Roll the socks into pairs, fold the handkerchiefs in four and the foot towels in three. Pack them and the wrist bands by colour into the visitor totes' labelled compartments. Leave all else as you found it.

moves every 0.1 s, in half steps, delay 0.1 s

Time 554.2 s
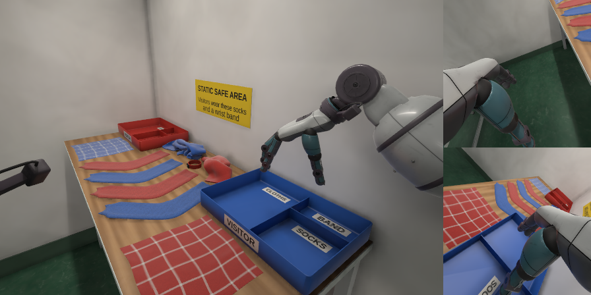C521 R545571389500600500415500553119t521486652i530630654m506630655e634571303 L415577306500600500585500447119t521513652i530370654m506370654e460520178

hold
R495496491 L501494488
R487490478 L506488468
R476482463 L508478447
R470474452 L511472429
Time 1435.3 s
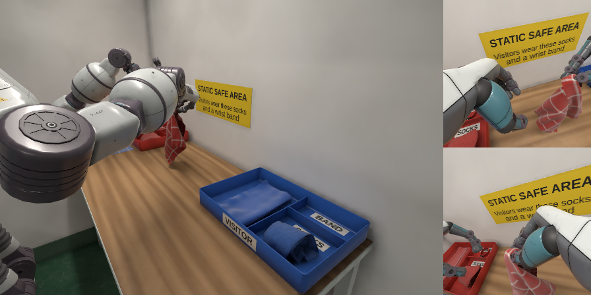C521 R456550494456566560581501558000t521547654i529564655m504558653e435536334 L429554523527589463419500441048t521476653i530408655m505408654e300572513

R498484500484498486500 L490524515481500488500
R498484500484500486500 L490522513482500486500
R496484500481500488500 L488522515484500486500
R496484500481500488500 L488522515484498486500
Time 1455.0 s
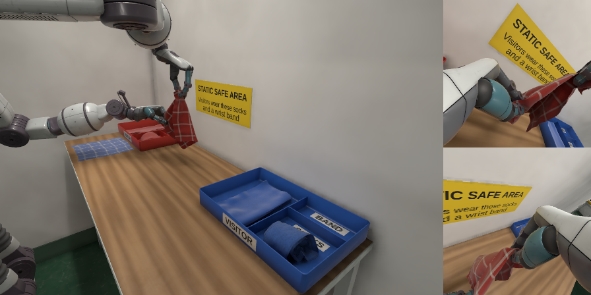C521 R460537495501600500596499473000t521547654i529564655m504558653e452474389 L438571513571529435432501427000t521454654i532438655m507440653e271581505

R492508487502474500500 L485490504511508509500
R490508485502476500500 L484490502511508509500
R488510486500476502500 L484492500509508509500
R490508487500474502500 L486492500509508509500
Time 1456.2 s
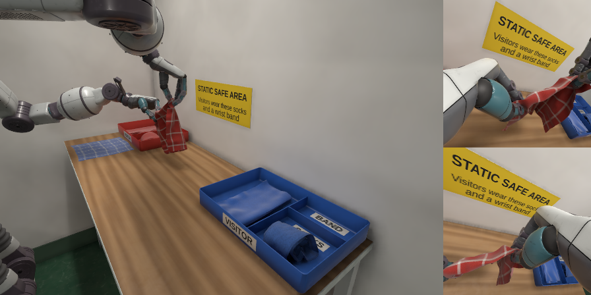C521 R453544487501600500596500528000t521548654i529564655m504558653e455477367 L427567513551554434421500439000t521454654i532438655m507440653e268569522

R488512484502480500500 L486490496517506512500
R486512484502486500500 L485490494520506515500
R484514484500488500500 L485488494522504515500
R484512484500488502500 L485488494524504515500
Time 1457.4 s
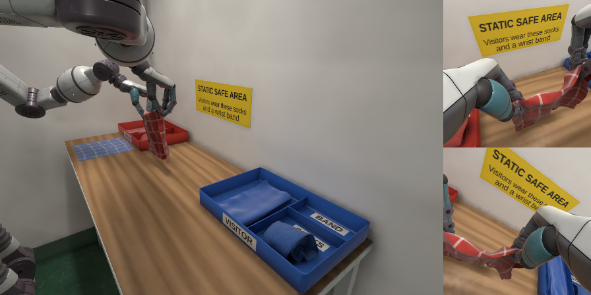C521 R443552477500600500583500556000t521548653i529564655m504558653e455482352 L416563510523591466415501447000t521454654i532438655m507440653e276556536

R482514482500488500500 L484490486524504517500
R482516482500488500500e499500478 L483490488524504517500
R480516481500488500500 L484490486524504515500
R480516481500488502500 L484492486522504517500
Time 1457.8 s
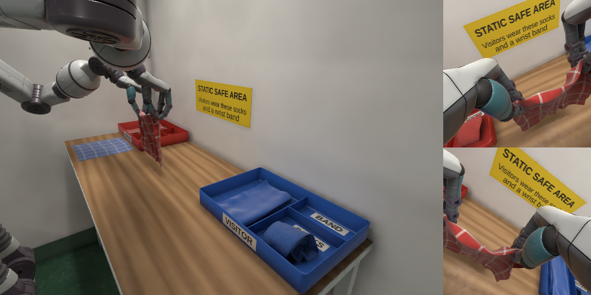C521 R439556474500600500578500563000t521548653i529564655m504558653e454482347 L412561508512598482413501450000t521454654i532438655m507440653e282552539

R482514482500490502500 L486492486520504515500
R484512484502492500500 L489492489519504512500
R485510488500492500500 L491496491515504512500
R491508491500494500500 L493496493511502509500
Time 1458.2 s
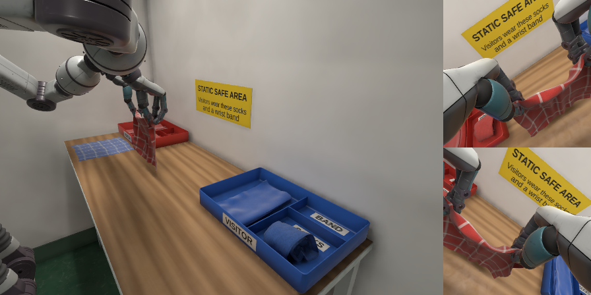C521 R435559470500600500573500568000t521548653i529564655m504558653e454484344 L409560506503600496412501452000t521454654i532438655m507440653e288549540

hold
R498504498 L498500500
L500498500
hold
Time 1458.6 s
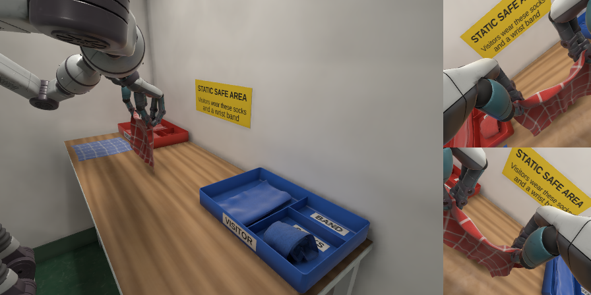C521 R434559469500600500572500569000t521548653i529564655m504558653e454484343 L408560506500600500412499453000t521454654i532438655m507440653e289549541

hold
hold
hold
R498498500 L502498500
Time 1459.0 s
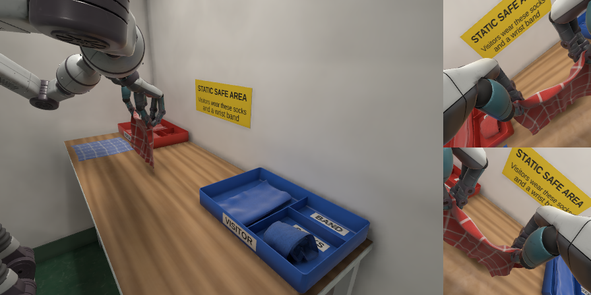C521 R434559469500600500572500569000t521548653i529564655m504558653e454484343 L408559506500600500412499453000t521454654i532438655m507440653e289549541

hold
hold
hold
hold
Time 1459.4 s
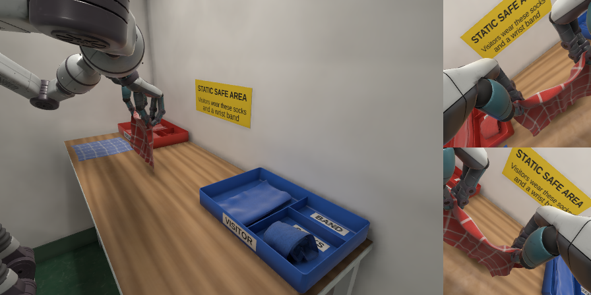C521 R434559469500600500572500569000t521548653i529564655m504558653e454484343 L408559506500600500412499453000t521454654i532438655m507440653e289549541

hold
hold
hold
hold
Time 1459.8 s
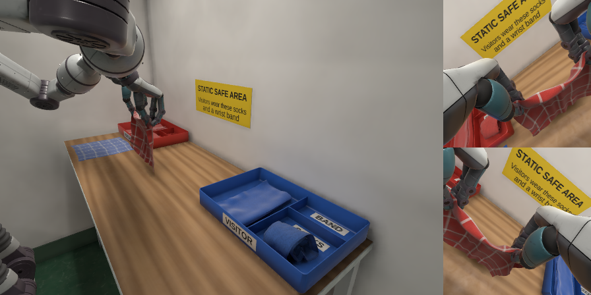C521 R434559469500600500572500569000t521548653i529564655m504558653e454484343 L408559506500600500412499453000t521454654i532438655m507440653e289549541

R508508503 L505506505
R513516508500502500500 L511514511502498500500e500496502
R519522510 L516520516
R525524513500504500500 L522522521500496498500
R526528515 L524526521
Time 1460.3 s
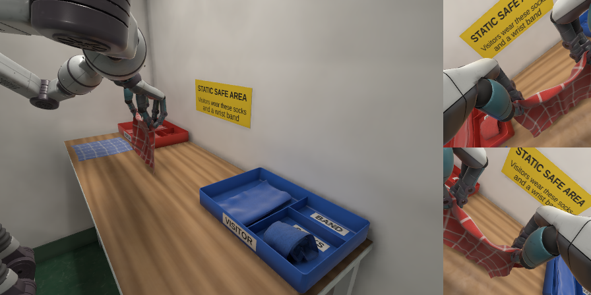C521 R437562471500600500573500569000t521548653i529564655m504558653e453486344 L411562508500600500413500452000t521454654i532438655m507440653e290549540

R526530517500502500500e502508516 L526526521
R526528519e502506518 L527524523
R528526520e502508516 L527526523
R528528520 L528526521
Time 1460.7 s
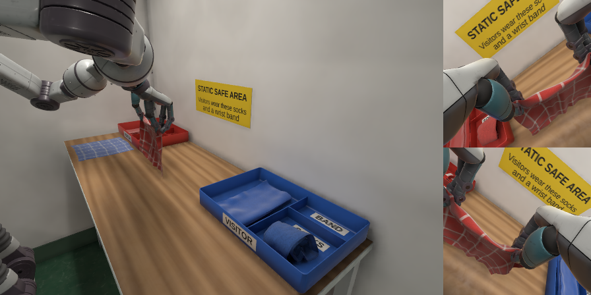C521 R443568475500600500574500567000t521548653i529564655m504558653e454488348 L417567513500600500413500451000t521454654i532438655m507440653e291550539

R528526520 L528526520502500498500
R528526520502500498500 L526528519
R528528520502502496500 L524530519502500496500
R524532517502500496500 L524530519503500494500
